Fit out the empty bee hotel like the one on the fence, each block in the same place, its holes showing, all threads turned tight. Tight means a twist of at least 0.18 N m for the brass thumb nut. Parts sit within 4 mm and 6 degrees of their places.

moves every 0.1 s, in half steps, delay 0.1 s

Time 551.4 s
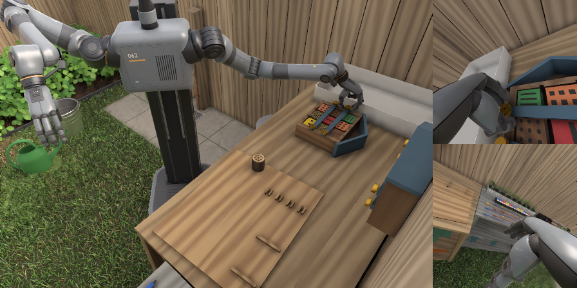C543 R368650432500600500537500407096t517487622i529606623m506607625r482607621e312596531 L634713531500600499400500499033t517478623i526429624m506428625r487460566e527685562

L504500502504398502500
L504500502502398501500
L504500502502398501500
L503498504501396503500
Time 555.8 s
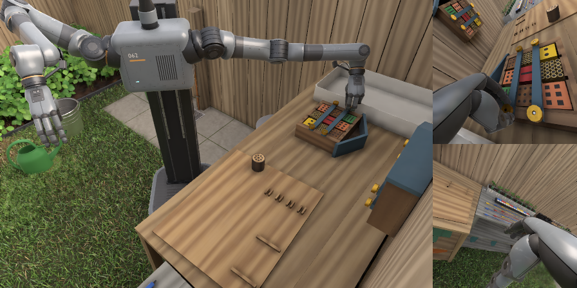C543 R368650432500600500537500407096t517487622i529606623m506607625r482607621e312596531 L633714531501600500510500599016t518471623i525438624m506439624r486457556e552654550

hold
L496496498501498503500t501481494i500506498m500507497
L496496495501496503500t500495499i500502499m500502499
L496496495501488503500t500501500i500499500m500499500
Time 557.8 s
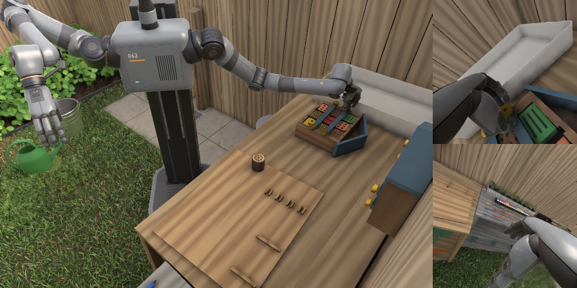C543 R368650432500600500537500407096t517487622i529606623m506607625r482607621e312596531 L634714531501600499429500430033t517478623i526429625m506429624r487460566e533686549

L501498503501396503500
L500498504501404503500
L500496504503420504500
L498496504501430503500e544418442
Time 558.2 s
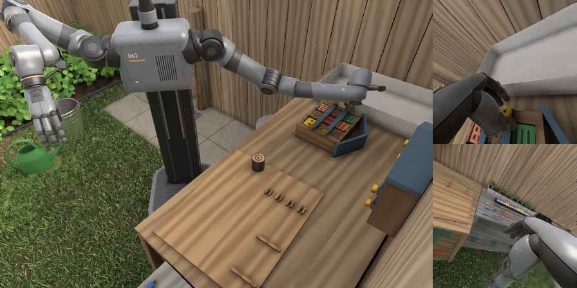C543 R368650431500600500537500407096t517487622i529606623m506607625r482607621e312596531 L634714531500600500499500400033t517478623i526429625m506429624r487460566e546673525

L498498504502444501500
L498498504500470500500
L499498502500492500500
hold
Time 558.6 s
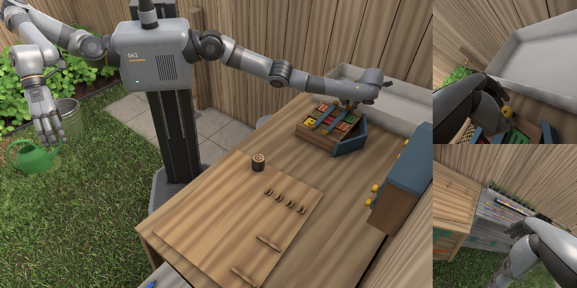C543 R368650431500600500537500407096t517487622i529606623m506607625r482607621e312596531 L634714532500600500525500403033t517478623i526429625m506429624r487460566e551663519

L500498500500500500500
L499500497t500497500i499506499m500504500
L497502494t500496500
L497502492i499506500m500504501
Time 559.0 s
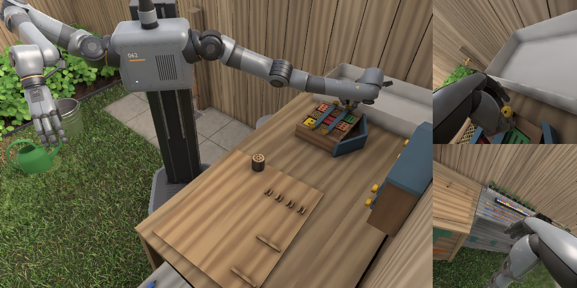C543 R368650432500600500537500407096t517487622i529606623m506607625r482607621e312596531 L634714531500600500525500403027t517476623i525433624m506432624r487460566e551663518

L498500495500502500500t500497500i500504500m500504500
Lt500497500i500504500m500505500
Li500501500m500506500
L500500500500504500500t500497501m500505500
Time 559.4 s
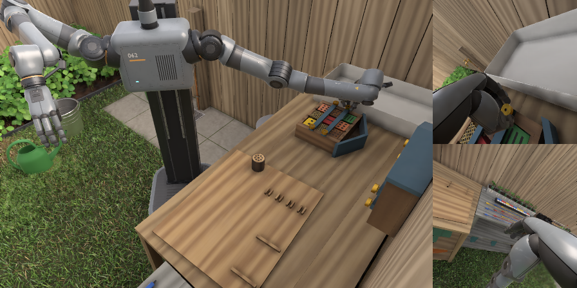C543 R368650432500600500537500407096t517487622i529606623m506607625r482607621e312596531 L633714531500600500524500403021t517473623i525436625m506436625r487460566e550663518

L500500500500514500500t501494499i500504499m500503498
L500502496500534500500t501486496i499509497m500506496r500500497
L500502496500566500500t502483495i499510497m500508496e458580550
L499502497500590500500t501484495i499511497m500509496r500500497
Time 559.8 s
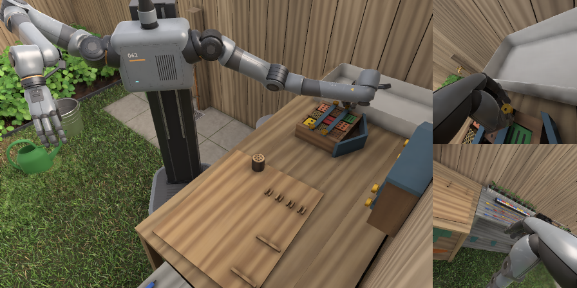C543 R368650432500600500537500407096t517487622i529606623m506607625r482607621e312596531 L634714530500600500506500400018t517470623i525436625m506436624r487460565e548669522

L499502497500600500500t502483494i499512496m500511496r500500497
L498502495500602500500t502480493i499513496m500511495r500500497
R500500500 L498502495498604499500t502479492i499514495m500512495r500500497
L498502495498602499500r500500497
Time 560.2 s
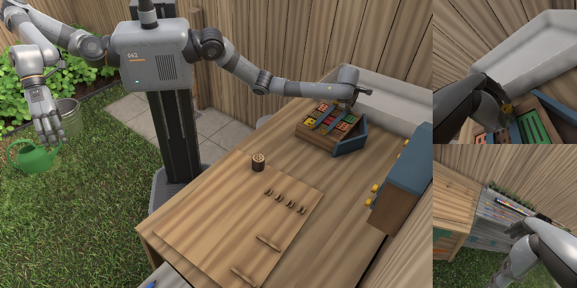C543 R368650432500600500537500407096t517487622i529606623m506607625r482607621e312595531 L633714531500600500430500429016t517469623i525436625m506437624r487460561e534686544

L498504495500600500500t502480493e464506585
L497504494500600500500r500499498
L497504494497602501500
L497504494497602501500
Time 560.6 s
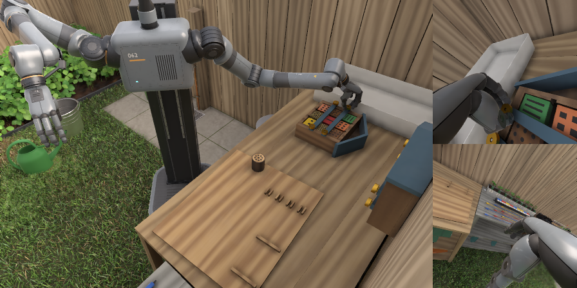C543 R368650432500600500538500407096t517487622i529606623m506607625r482607621e312596531 L633714531500600501400500496016t517470623i525437624m506437624r487459558e527686561

L497504494499602502500r500499499
L497504494499602502500
L497504494497600501500
L496502495497600501500t503479493i499512496r500499499
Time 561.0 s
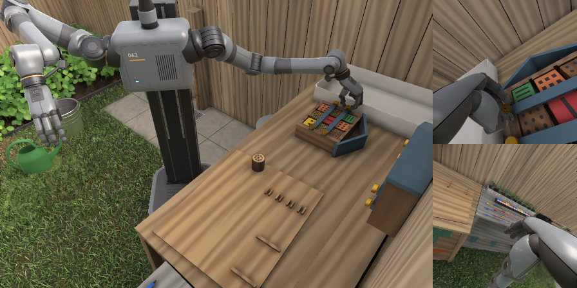C543 R368650432500600500538500407096t517487622i529606623m506607625r482607621e312596531 L633714531501600501425500566016t516470623i525438624m506437624r487458557e531676570

L496502495499602502500
L497500496499594502500
L497500496499576502500
L497500496499560502500
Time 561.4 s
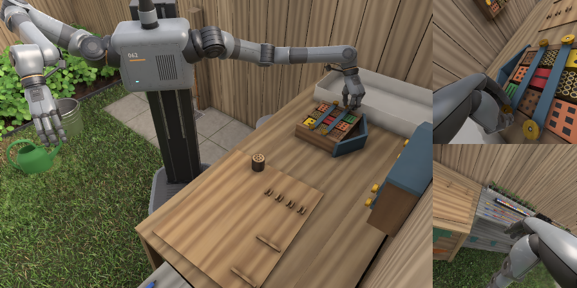C543 R368650432500600500537500407096t517487622i529606623m506607625r482607621e312596531 L633714531501600500476500597016t516471623i525439624m506438624r486457556e541666565

L498500499499552502500
L498498499500538500500t503476492i499510497m500509496
L498498499500518500500
hold
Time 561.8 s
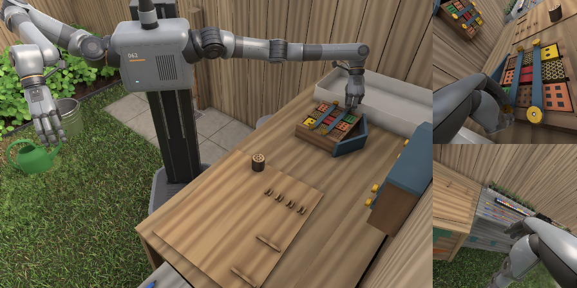C543 R368650432500600500537500407096t517487622i529606623m506607625r482607621e312596532 L633714531501600500509500600016t518471623i525439624m506439624r486457556e552654551

R500500500 L496498498501500503500
hold
L497498496t500488497i500506498m500505498
Lt500501500i500501500m500501500
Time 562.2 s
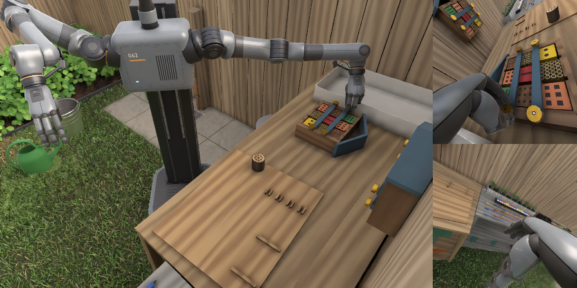C543 R368650432500600500537500407096t517487622i529606623m506607625r482607621e312596531 L633714531501600500510500600016t518471623i525438624m506439624r486457556e552654550

L496498498501492503500i500499500m500499500
L496498498501484503500t500501500i500498500m500498500
L498500499501466503500t500500499i500497500m500497500
L498502499500442500500t501501500i500497500m500497500
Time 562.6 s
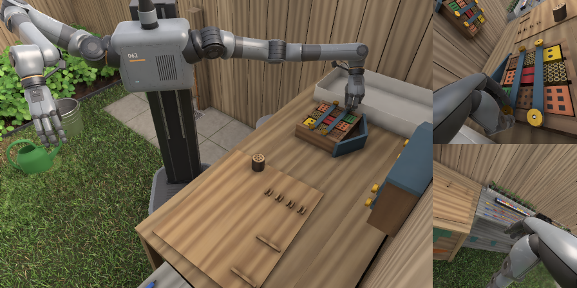C543 R368650432500600500537500407096t517487622i529606623m506607625r482607621e312596531 L633714531500600501496499600022t517475623i525436624m506437624r486457556e549659556

L496502498500426500500t501504500i501493500m500493500r500501504
L496500498500414500500m500493500r500501505
L500500496500406500500t499502500i500495500r500501505
L500502496500400500500r500501505e444552525
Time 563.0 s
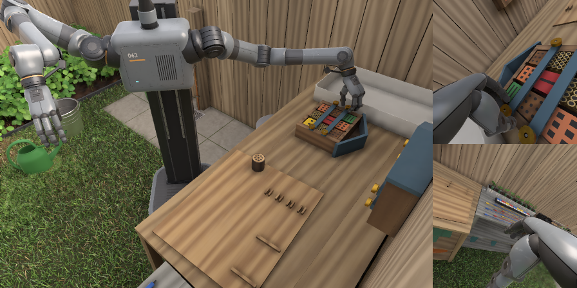C543 R368650432500600500537500407096t517487622i529606623m506607625r482607621e312596531 L633714531500600501438499579033t518479623i526430624m506429624r487459561e534671570

L502500496500398500500r500501505
L504500497498398499500r500501504
L504500497500400500500
L504500497502400501500
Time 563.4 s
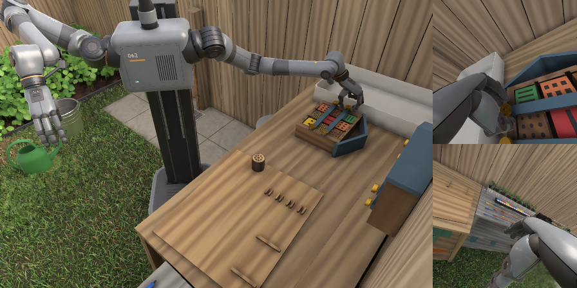C543 R368650432500600500537500407096t517487622i529606623m506607625r482607621e312596531 L633714531500600500401500515033t517479623i526429624m506429624r487460566e527681568

L504498500502400501500
L504500502502398501500
L504500502502396501500
L504498502502398501500
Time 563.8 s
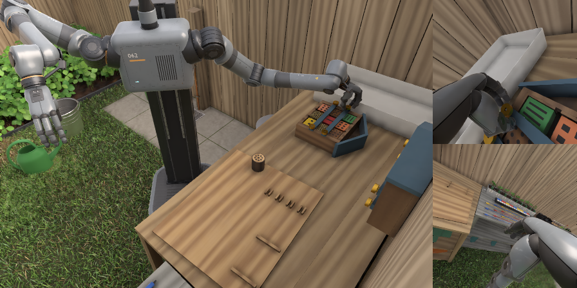C543 R368650432500600500537500407096t517487622i529606623m506607625r482607621e312596531 L634714531500600499417500444033t517478623i526429624m506429624r487460566e532686552

L502498501504398502500
L501498503503400504500
L503496504501400503500
L501496503501412503500
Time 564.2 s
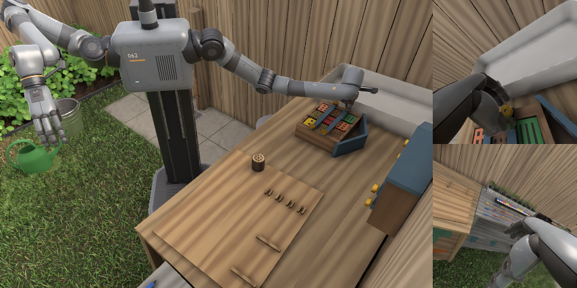C543 R368650432500600500537500407096t517487622i529606623m506607625r482607621e312596531 L634714531501600499477499403033t517478623i526429624m506429624r487460566e542679532

L499498502501426503500e546426434
L499498502502434501500
L500496504502454501500
L498496504
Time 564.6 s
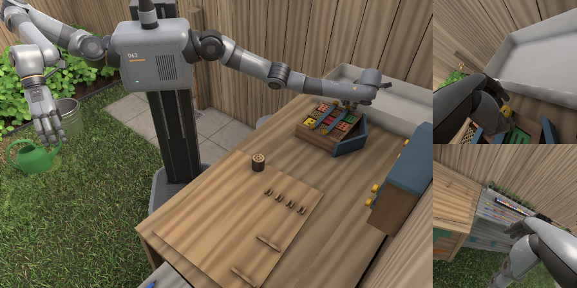C543 R368650432500600500537500407096t517487622i529606623m506607625r482607621e312596531 L634714531500600500524500403033t517478623i526429624m506429624r487460566e551663519

hold
hold
L498502495t500499500i500501500m500501500
L496504491t500495500i500504500m500504500
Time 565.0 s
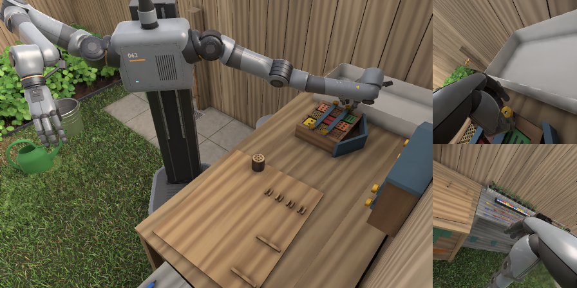C543 R368650432500600500537500407096t517487622i529606623m506607625r482607621e312596531 L634714532500600500525500403033t517478623i526429624m506429624r487460566e551662518

hold
L499500497500502500500t500496500i500504500m500504500
Lt500496500i500504500m500504500
L500500500500502500500i500504500m500504500
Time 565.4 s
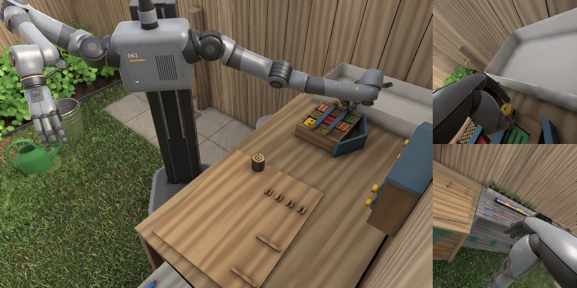C543 R368650432500600500537500407096t517487622i529606623m506607625r482607621e312596531 L633714530500600500524500403023t517473623i525434624m506434624r487460566e550664518

L500500500500510500500t500497500i500504500m500504500
L500500500500524500500t500502500i500504500m500499500
L499502497500556500500t500496499i500502499m500502499e464576547
L499502497498586499500t501485496i500506498m500507497r500500498
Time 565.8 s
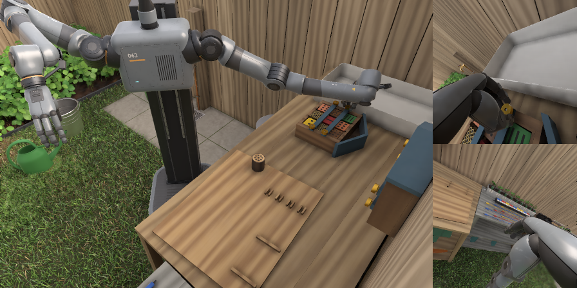C543 R368650432500600500537500407096t517487622i529606623m506607625r482607621e312596531 L634714530500600500503500400021t517472623i525436625m506435624r487460566e546672524

L499502497498600499500t502477493i499511496m500511496r500500497
L499500497501602498500t502476492i499513496m500512496
L497502496500602500500m500512495r500500497
L497502496500602500500r500500497
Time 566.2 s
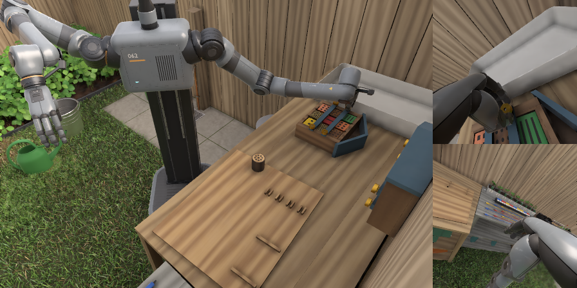C543 R368650432500600500537500407096t517487622i529606623m506607625r482607621e312596531 L634714531500600500434500425017t517469623i525436624m506436624r487460563e535686543

L497502496498602499500t503478492e459508587
L497502496498600499500r500500497
L497502496500600500500
L496502495500602500500
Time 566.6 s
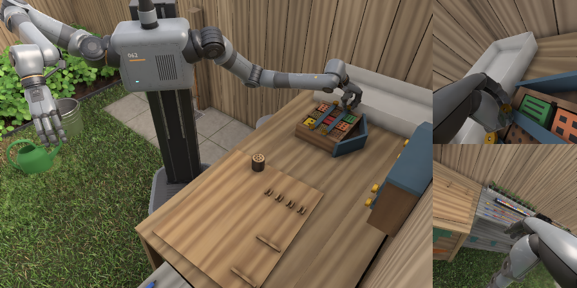C543 R368650432500600500538500407096t517487622i529606623m506607625r482607621e312596531 L633714531500600500402500481016t517469623i525437624m506436624r487460560e528687556

L496502495499602502500r500499498
R498500499 L497502496497602501500
L496502498497602501500
L496502498497602501500i499509497r500499499
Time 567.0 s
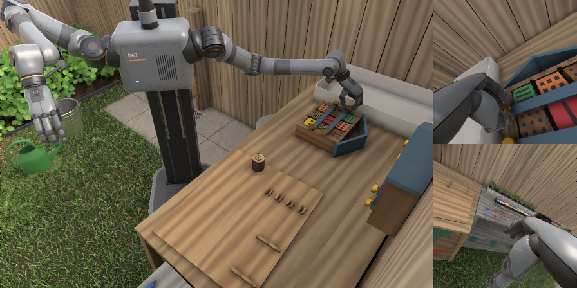C543 R367650432500600500537500407096t517487622i529606623m506607625r482607621e312595531 L633714531500600501421500561015t517469623i525439624m506436624r487459558e531676570

L498500499497602501500
L499500497498598499500
L499498497498582499500
L499498497500562500500
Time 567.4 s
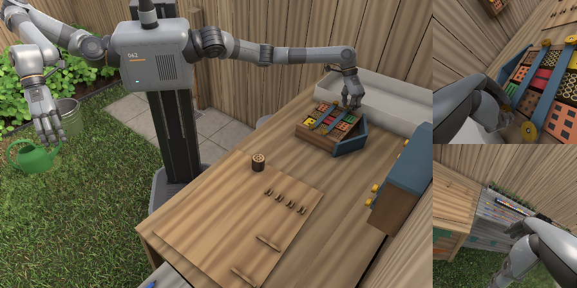C543 R367650432500600500537500407096t517487622i529606623m506607625r482607621e312595532 L633714531500600500478500598015t518470623i525439624m506437624r487458557e543664563

R502502496 L501498498500552500500
L501498498500544500500
L501496498500526500500
R500500500
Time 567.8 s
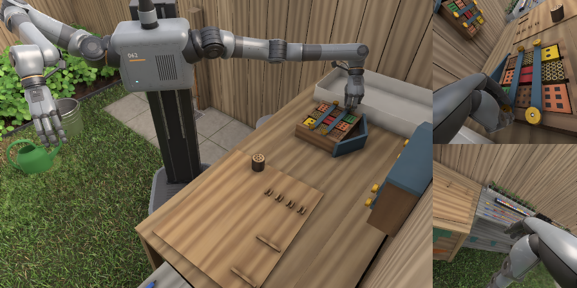C543 R368650431500600500537500407096t517487622i529606623m506607625r482607621e312596531 L633714531500600500509500600015t518470623i525439624m506437624r487458557e552654550

hold
hold
Lt500484495i500506498m500508497r500499500
L500496496500496500500t500495499i500502499m500502499r500499500
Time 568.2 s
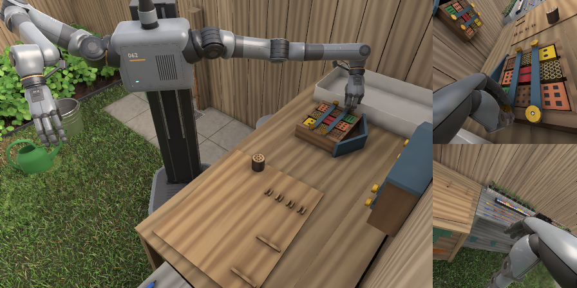C543 R368650432500600500537500407096t517487622i529606623m506607625r482607621e312596531 L633714531500600500510500600016t518470623i525438624m506437624r487458557e552653549

L500496496500488500500t500501500i500499500m500499500r500501500
L500498496500478500500t500501500i500499500m500499500r500501500
L497500496502454501500t500500499i500498500m500498500
L496502498502434501500t500500499i500497500m500497500
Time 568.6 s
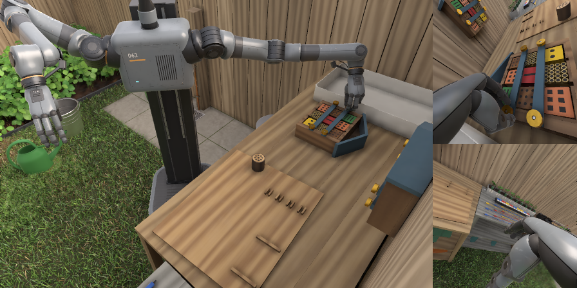C543 R368650432500600500537500407096t517487622i529606623m506607625r482607621e312596531 L633714531500600501491499600021t518474624i525437624m506436624r487458557e547660558

L496502498500420500500t500504499i501493500m500493500r500500502
L499502497500408500500t500505500i501493500r500501505
L501502498500402500500t499504501i500495501r500501505
L501502498500400500500i500497501r500501506e449550516
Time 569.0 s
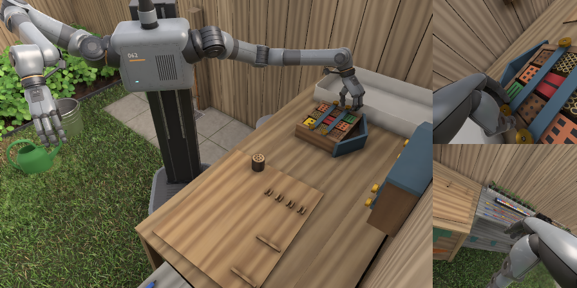C543 R368650432500600500537500407096t517487622i529606623m506607625r482607621e312596531 L633714531500600501432499573032t518478623i526430624m506429624r487459561e533671571

L501502498500398500500t499500500r500501505
L502500496500400500500
L504500497500398500500r500500502
L504502500500398500500
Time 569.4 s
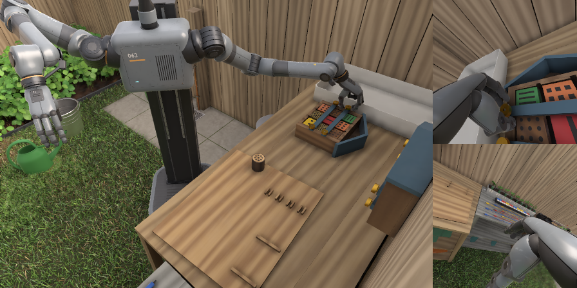C543 R368650432500600500537500407096t517487622i529606623m506607625r482607621e312596531 L633714531500600500400500506033t517478623i526429625m506429624r487460566e528681567

L504502502502398501500
L504500502504398502500
L504498502504398502500
L503500504502398501500
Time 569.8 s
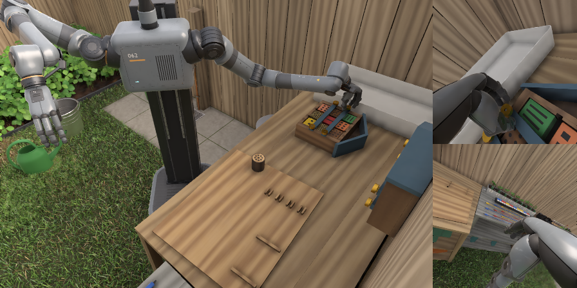C543 R368650432500600500537500407096t517487622i529606623m506607625r482607621e312596531 L634714531500600499423500436033t517478623i526429625m506429624r487460566e533685550

L503500504502398501500
L501498503503398504500
L500498504503404504500
L498498504501420503500
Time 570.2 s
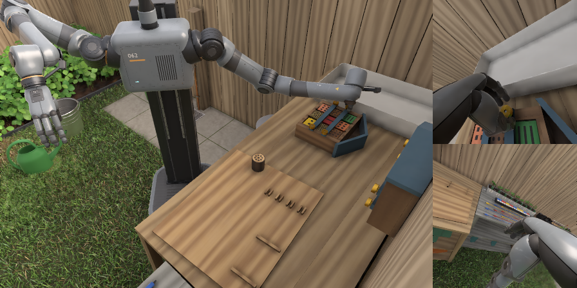C543 R368650432500600500537500407096t517487622i529606623m506607625r482607621e312596531 L634714531501600500485500401033t517478623i526429625m506429624r487460566e544677530

L499498502501430503500e543420439
L498496504502444501500
L499496506500468500500
hold
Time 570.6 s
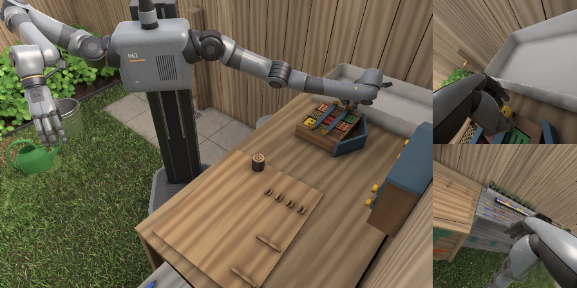C543 R368650432500600500537500407096t517487622i529606623m506607625r482607621e312596531 L634714532500600500525500403033t517478623i526429625m506429624r487460566e551663519

L500500500500500500500
hold
L498500499t500496501i500505500m500503501
L497500494t500496501i499506500m500504501
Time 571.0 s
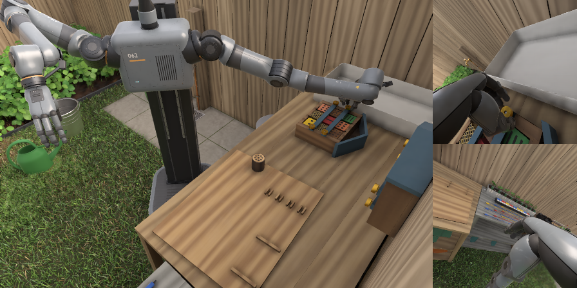C543 R368650432500600500537500407096t517487622i529606623m506607625r482607621e312596531 L634714532500600500525500403031t517477624i526430625m506429624r487460566e551663519

L497502492500502500500t500495500i499506500m500504500
L498502495t500494500i499506500m500506500
Lt500494500i499506500m500506500
Lt500495500i500501500m500505500
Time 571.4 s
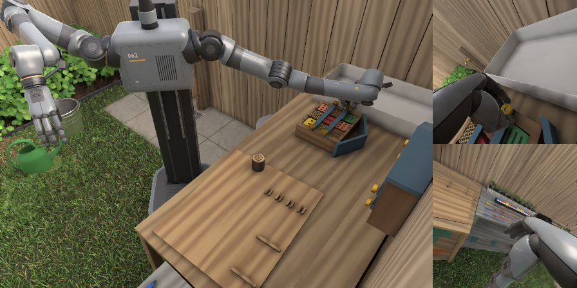C543 R368650432500600500537500407096t517487622i529606623m506607625r482607621e312596531 L633714531500600500524500403019t517472624i525436625m506435625r487460566e550664519

L500500500500506500500t501493497i500505498m500503498
L499500497500514500500t502483494i499509496m500507496r500500497
L499500497500532500500t502481494i499511497m500508496
L499500497500566500500r500500497e461576549
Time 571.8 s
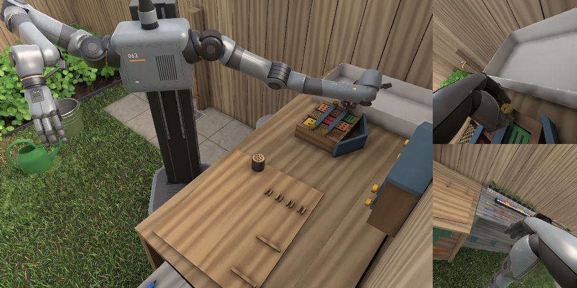C543 R368650432500600500537500407096t517487622i529606623m506607625r482607621e312596531 L634715531500600500512500401016t517469623i525437625m506436624r487460564e548669523

L499500497500592500500m500509497r500500497
L499500497500600500500t502481494i499512496m500510496r500500497
L497502496500602500500t502479492i499513495m500512495r500500497
L497502496498602499500t502476491i499514495m500513495r500500497
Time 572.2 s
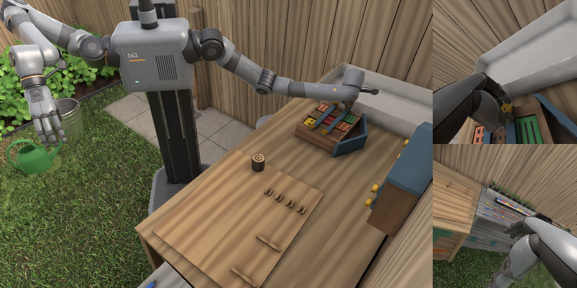C543 R368650432500600500537500407096t517487622i529606623m506607625r482607621e312596531 L634714531500600501445500417016t517469623i525438625m506436624r487460561e537684540

L497502496498602499500e455518594
L497502496498602499500r500499498
L497502496499600502500
L497502494499600502500
